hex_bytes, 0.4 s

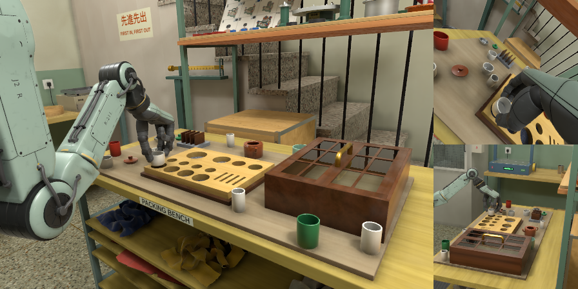R -193 270 835, 0 100 0, 48 0 88, 38, tips 19 25 149, 31 83 150, 8 83 150, -13 51 67. Base. Camera 351, -2 29 96, 100 5 0

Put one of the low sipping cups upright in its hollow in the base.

7FB8028D8800800800CB3800800800800800800800800800800800800800800800
